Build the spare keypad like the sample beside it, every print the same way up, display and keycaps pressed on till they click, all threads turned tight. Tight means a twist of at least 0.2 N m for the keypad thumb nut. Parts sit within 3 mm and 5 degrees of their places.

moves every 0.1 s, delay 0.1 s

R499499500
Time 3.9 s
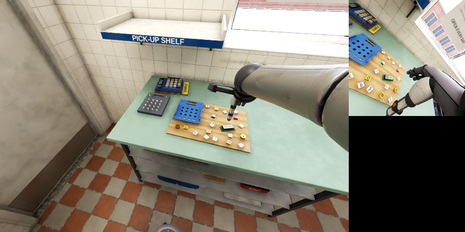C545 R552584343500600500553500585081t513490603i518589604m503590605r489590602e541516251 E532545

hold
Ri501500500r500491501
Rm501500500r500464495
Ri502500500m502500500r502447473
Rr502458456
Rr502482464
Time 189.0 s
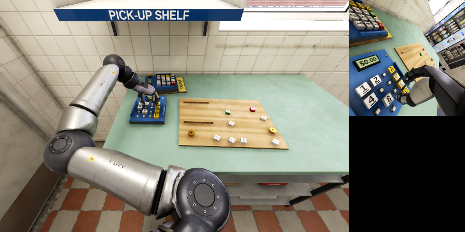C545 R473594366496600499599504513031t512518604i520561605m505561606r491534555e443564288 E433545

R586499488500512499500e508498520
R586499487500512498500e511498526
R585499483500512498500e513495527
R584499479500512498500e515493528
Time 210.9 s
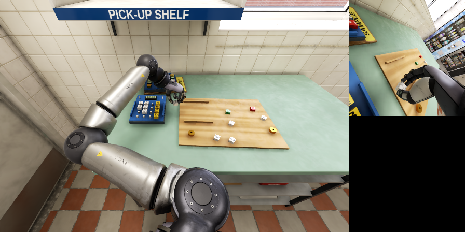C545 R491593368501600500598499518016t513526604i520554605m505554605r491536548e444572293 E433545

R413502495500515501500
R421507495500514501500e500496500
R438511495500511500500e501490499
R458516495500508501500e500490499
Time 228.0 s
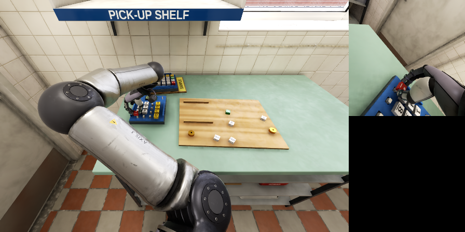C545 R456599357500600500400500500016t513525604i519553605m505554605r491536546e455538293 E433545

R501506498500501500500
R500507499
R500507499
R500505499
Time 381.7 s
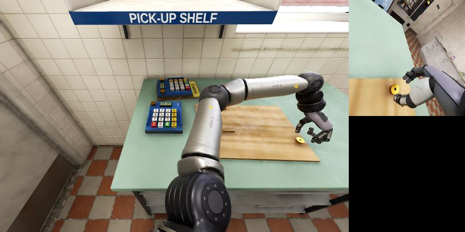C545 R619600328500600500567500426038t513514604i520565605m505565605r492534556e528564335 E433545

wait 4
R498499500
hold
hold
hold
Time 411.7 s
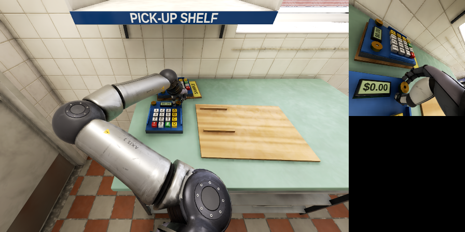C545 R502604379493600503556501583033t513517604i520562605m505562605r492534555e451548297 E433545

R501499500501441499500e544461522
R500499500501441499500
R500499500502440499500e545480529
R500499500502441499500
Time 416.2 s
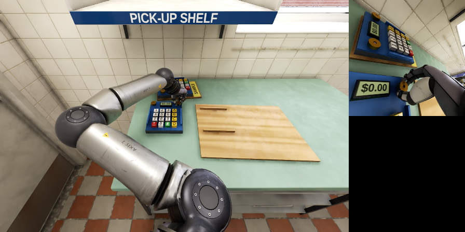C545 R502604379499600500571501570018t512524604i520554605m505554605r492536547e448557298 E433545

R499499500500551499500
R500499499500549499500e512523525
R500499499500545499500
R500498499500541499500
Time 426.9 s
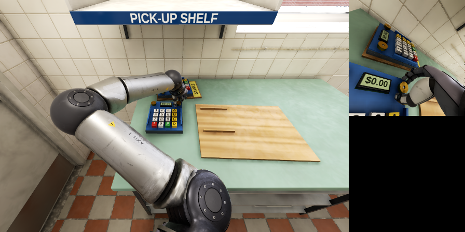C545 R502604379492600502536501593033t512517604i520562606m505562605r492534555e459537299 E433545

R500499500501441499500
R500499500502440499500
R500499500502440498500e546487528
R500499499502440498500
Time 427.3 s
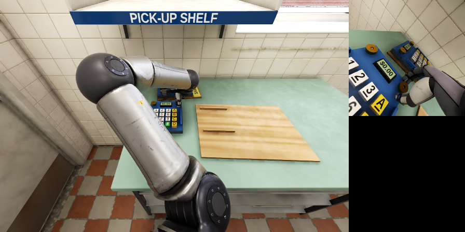C545 R502604379493600498482501598033t512517604i520562606m505562605r492534555e470529304 E433545

R500499499502441498500
R500499499502442498500e538503527
R500499499502444499500
R500499499503447499500
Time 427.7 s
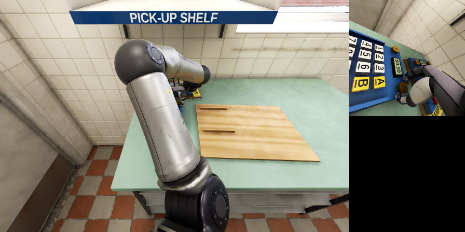C545 R502604379497600497427500569033t512517604i520562606m505562605r492534555e483528313 E433545

R500499499503452499500e524512521
R500499499503458499500
R500499498502464500500
R500499498501471500500
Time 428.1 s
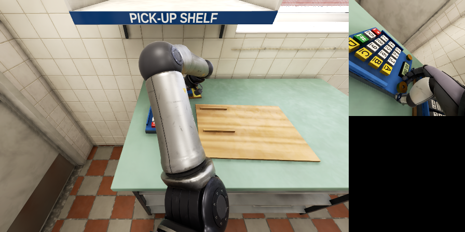C545 R502604379500600499402500522033t512517604i520562606m505562605r492534555e491531319 E433545

R500499499501477500500
R500499499501485500500
hold
hold
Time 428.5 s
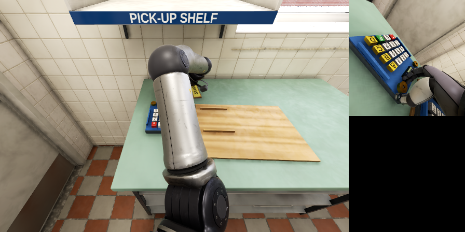C545 R502604379500600500400500494033t512517604i520562606m505562605r492534555e495533322 E433545

hold
hold
R500499499500502500500t500504500i500494500m500496500
R500499499500505500500t500505500i500493500m500495500
R500499499500509500500i500493499m500495500
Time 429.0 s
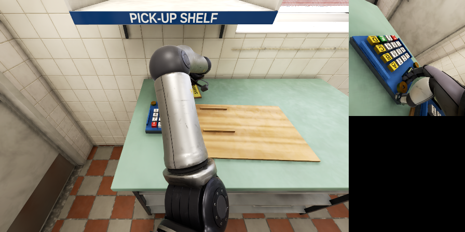C545 R502604379500600500400500491031t512518604i520561606m505561605r492534555e495533322 E433545

R499499499500513500500t500504500m500495500
R499499499500518500500t501501500m500499500e491496494
R499499499500522500500t501506499i499496500m500498499r500500499
R500499500500528500500t501508498i499496499m500498498r500500497
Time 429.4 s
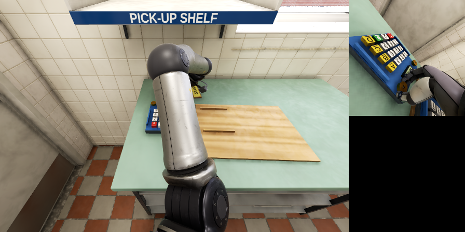C545 R502604379500600500400500503021t512521605i520555605m505556605r492534555e494532321 E433545

R500499500500532500500t501506498m500498499
R500499500500538500500t501508498i500495499m500497499e479491484
R500499499500542500500t501509498m500496499r500500498
R500499499500546499500t501511498i499494499m500495499r500500498
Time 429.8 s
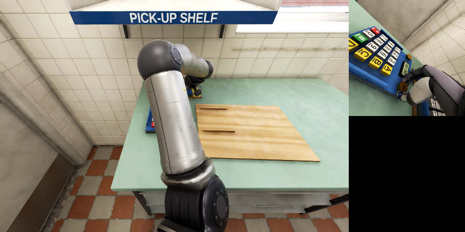C545 R502604379500600500406500535020t512522604i520554605m505555605r492534552e489529317 E433545

R500499499500549500500r500500498e466496476
R500499499500551500500t502511497i499494498r500500498
R500499499501552500500r500500498
R500499499500552500500e458509475
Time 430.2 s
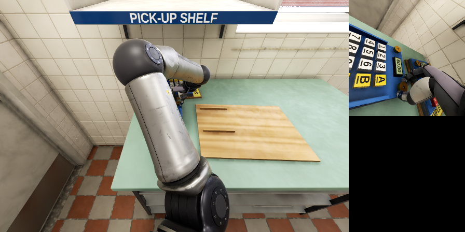C545 R502603379500600500435500576019t512523604i520553605m505555605r492534550e480527310 E433545

R500499499500551500500t502510498i499495499m500496499r500501498
R500499499500551500500
R500499499501551500500e457526478
R500499499501552500500
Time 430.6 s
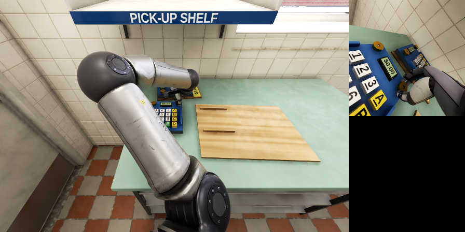C545 R502604379500600499491501600019t512523604i521553606m505555605r492535548e464532301 E433545

R500499499501552500500t502507498r500501500e457544484
R499499499501552500500t502506499i499495499m500497499
R499499499501552500500t502504499i499496499m500498499
R499499499500552500500t501505499m500497499r500500501e474561502
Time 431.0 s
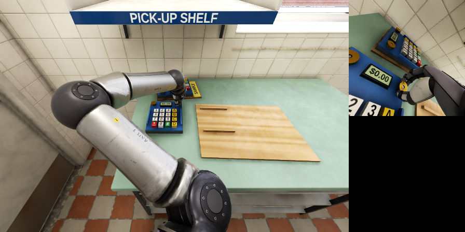C545 R502604379500600500538500593019t512523604i521554606m505555605r492535547e455542297 E433545

R500499499500552500500
R500500499500553500500t502506498i498495498
R500500498501553500500m500496498e500544519
R500499498501551499500t502507498i499494498m500495498
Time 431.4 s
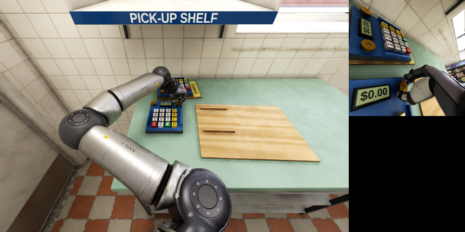C545 R502604379499600499580501560019t512523604i520554606m505556605r492535548e448559298 E433545

R500499498501549499500t502511498i499492498m500493498
R500499498501545499500t502514496i499490497r500501499
R500499499501541500500i498490497m499492497
R500499499500536500500t502511497i498492498m499493498
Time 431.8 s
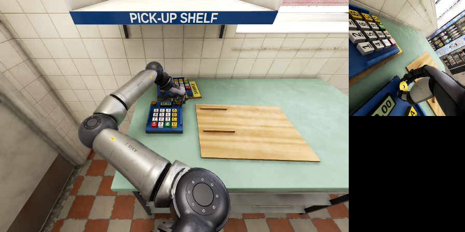C545 R502604379500600500599500512018t513524604i521554605m506556605r492536548e450568305 E433545

R500499499500531500500t501509498m500494498e517505523
R500499498500525500500t501508498i498493498m500495498
R500499498500520500500
Rt501508498i499494498m500496499
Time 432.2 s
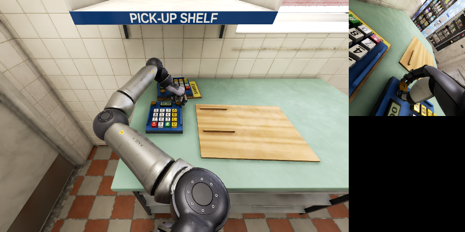C545 R502604379501600500596500473018t513523604i520554606m505555605r492536547e456570313 E433545

Rt501509498i499493498
R499499499t501511497m500495498
Rt501512497i498492498m500494498
hold
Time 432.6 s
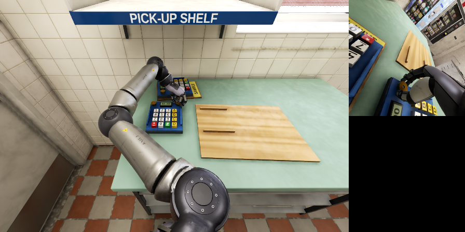C545 R502604379501600500594499466018t513523604i521554606m505555605r492536547e457570314 E433545

Rt500511497m500495498
Rt500508498i499494498m500496499
R499499498500498501500t500503499i500498499m500499499
R499499498501495500500t500499500i500501500m500501500
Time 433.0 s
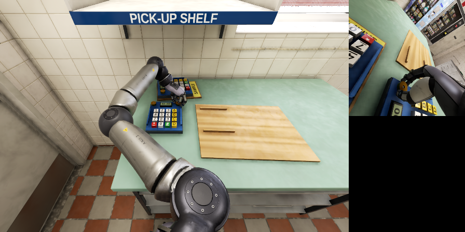C545 R502604379501600500594499466019t513523604i520554606m505555605r492536547e457570314 E433545

R499499498501489500500t500498500i500502500m500502500
R500499499501483500500t500497500i500503500m500503500
R500499499501476500500t500496500i500504500m500504500
R500499499502471500500t500495500i499507500m500505500r500498503e484500479
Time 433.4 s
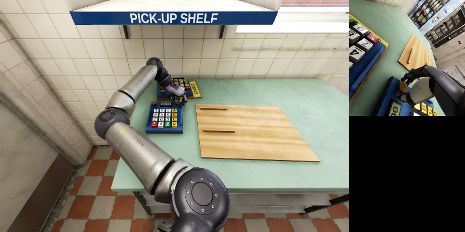C545 R502604379500600501598500480026t513520604i521558606m505559605r492536547e454570311 E433545

R500499499503464500500i499505500m500503500r500499504
R500499498503458500500r500499504
R501499498503451500500r500499505
R501498498503447500500i500499500e489471472
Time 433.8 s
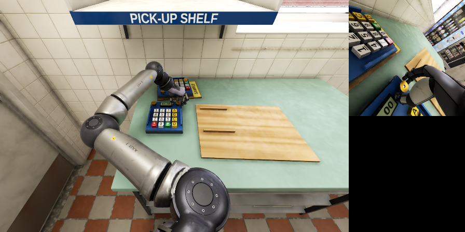C545 R502604379499600503599501515033t513517604i520563606m505562605r492535552e450569305 E433545

R501498498503444500500r500499503
R501498499503443500500e507446483
R502498499502442500500e519436492
R502499499502442500500
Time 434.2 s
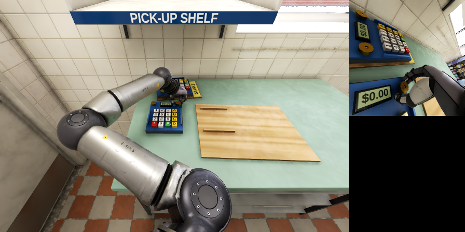C545 R501604379495600504573501568033t513517604i520562606m505562605r492534555e448557297 E433545

R502499498502442499500e542435508
R501499499501442499500
R501499499501441499500e548459521
R501499500501441499500
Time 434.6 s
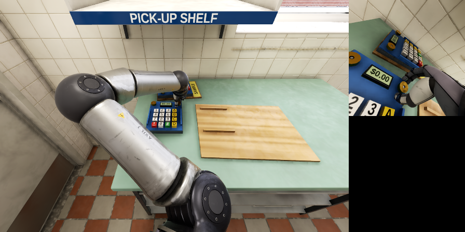C545 R502604379493600501521501598033t513517604i520562606m505562605r492534555e459537299 E433545

R500499500502440499500
R500499500502441499500
R499499499502441498500e544493528
R500499499502441498500
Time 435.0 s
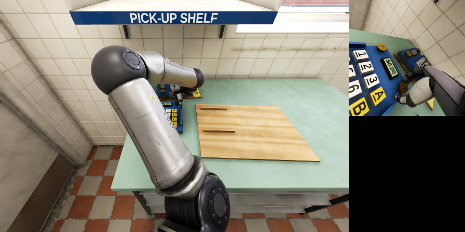C545 R501604379495600497453500588033t513517604i520562606m505562605r492534555e477528309 E433545

R500499499502442498500e537505527
R500499499503443499500
R500499499503447499500
R500499499503451499500e525511521
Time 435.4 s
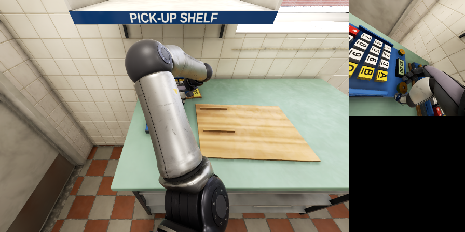C545 R501604379498600497414500551033t513517604i520562606m505562605r492534555e485528315 E433545

R500499499502458499500
R500499499502464499500
R500499499502471500500
R500499499502477500500
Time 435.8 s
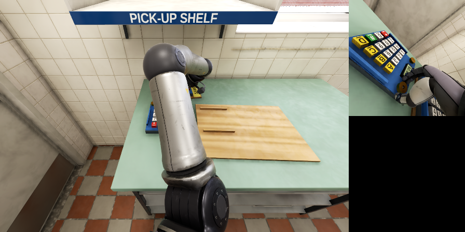C545 R502604379500600499400500504033t513517604i520562606m505562605r492534555e493532321 E433545

R500499498501485500500
hold
hold
hold
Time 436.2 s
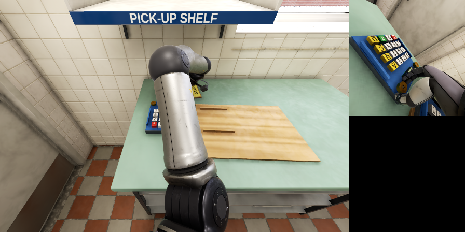C545 R502604379500600500400500491033t513517604i520562606m505562605r492534555e495533322 E433545

hold
R500499500500502500500t500504500i500494500m500495500
R500499500500505500500
R500499499500509500500t499504500i500493499m500495500e495500498
R500499499500513500500t499504500m500496500
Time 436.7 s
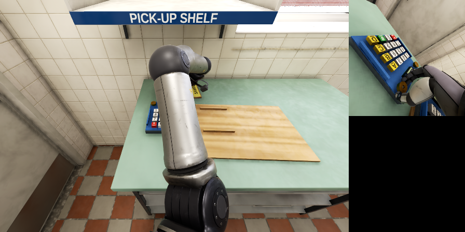C545 R502604379500600500400500494025t513520604i520557606m505558605r492534555e495533322 E433545

R499499499500518500500t500504500i500498500m500497500
R499499499500522500500t500501500i500499500m500499500
R499499499500528500500t501507498i500496499m500497498r500500499
R500499499500532500500t502513496i499494498m500494497r500500497e484491487
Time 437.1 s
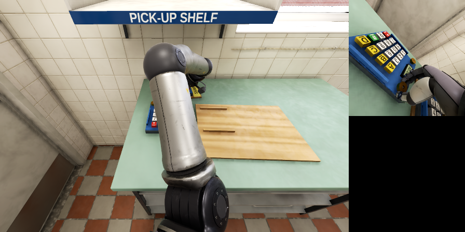C545 R502603379500600500401500516020t512521604i520554605m505555605r492534555e492531319 E433545

R500499499500538500500t502510497i499495498m500496498
R500499499500542500500t502510498i499495499m500495499
R500499499501547500500r500500498e470493479
R500499499501549500500r500500498
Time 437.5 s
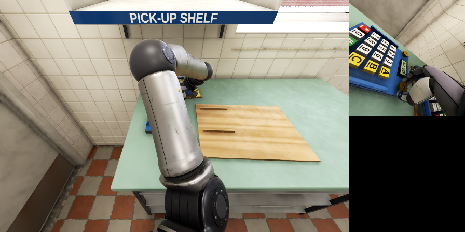C545 R502604379500600500417500556019t512522604i520553605m505554605r492534552e485528314 E433545

R500499499500551500500r500500498
R500499499500551500500e460505475
R500499499500551500500r500500498
R500499499500551500500
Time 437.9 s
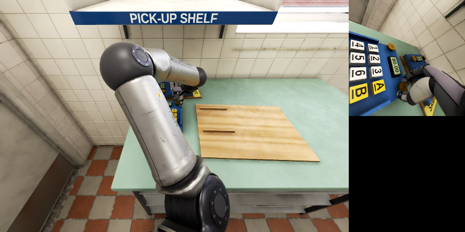C545 R502604379500600500452500588019t512523604i520553605m505554605r492534550e477527308 E433545

R500499499500551500500e457520476
R500499499501552500500t502508498r500501499
R500499499501552500500
R500499498501552500500r500501499e459543485
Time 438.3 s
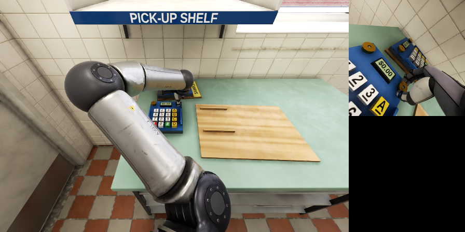C545 R502604379500600500504500600019t513523604i520553605m505555605r492534548e464533301 E433545

R500499499501552500500
R499499499501552500500t501510498i499494498r499501499e466560496
R499499499500552500500t501511497i499493498m499494498
R499499499500552500500t501509498i499494498m499495498r500501499
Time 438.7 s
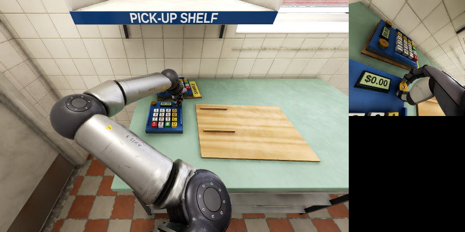C545 R502604379500600500561500579018t512523604i520553605m505555605r491535547e450551297 E433545

R500499498501553500500t502510497m500494497e492551513
R500499498501553500500
R500499498501551499500t502511497i499493498
R500499498500549499500t502512497i499492498m499492498e512526527
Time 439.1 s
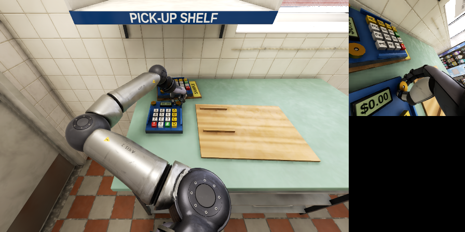C545 R502604379500600500593500536018t512524604i520554605m506555605r492536547e448565301 E433545

R500499498500545500500t502513496m499492497
R500499498500541500500t502511497m500493498
R500499498500535500500t501509498i498493498m500494498
R500499498500531500500t501508498i498494498
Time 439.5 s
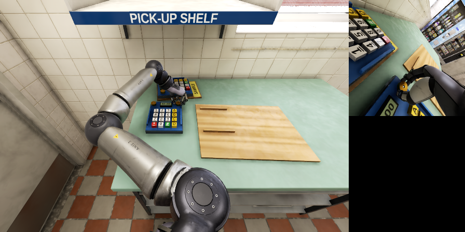C545 R502604379500600500600500496018t513524604i521554605m505555605r492536547e451569307 E433545

R500499499500525500500t501509498
R499499499501520500500t501511497i499493498
R499499498500513500500t501513496i499492497m500493497
hold
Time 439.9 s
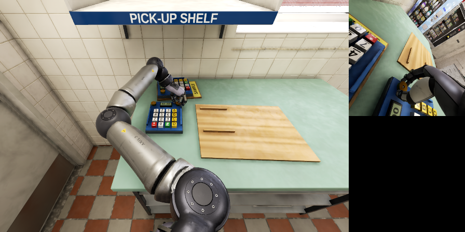C545 R502604379500600500595500468018t513523604i520554605m505554605r492536547e456570314 E433545

hold
hold
hold
R500498499501497501500t500510497i499494498m500495498
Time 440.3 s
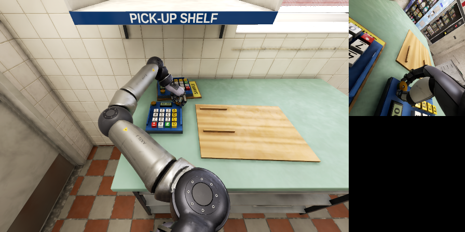C545 R502604379501600500594499465018t514523604i520554605m505554605r492536547e457570314 E433545

R500498499501494500500t500503499i500498499m500498499
R499498498502489500500t500499500i500501500m500501500e492503491
R499499498502483500500t500498500i500502500m500502500
R500499498503477500500t500497500i500503500m500503500
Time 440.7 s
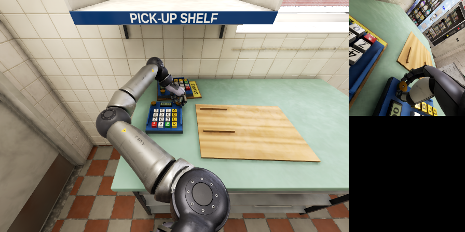C545 R502604379500600501597500474022t514522604i521556605m506556605r492536547e455570312 E433545

R500499499504471499500t500496500i500504500m500504500
R500499499505464499500t499496500i499505500m500505500r500499504e481498473
R500499499505458500500
R501499498505451501500r500500505
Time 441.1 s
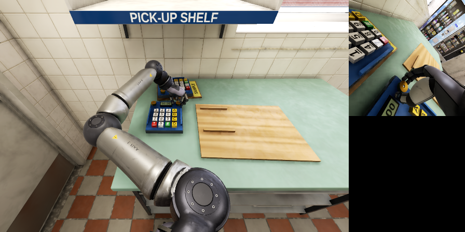C545 R502604379499600505600501503030t514518604i520561605m506561605r492535549e451569307 E433545

R501498498506447501500i500501500r500499505e490468472
R502498498505444501500
R502498498505443501500r500499503e510442486
R503498498504442501500
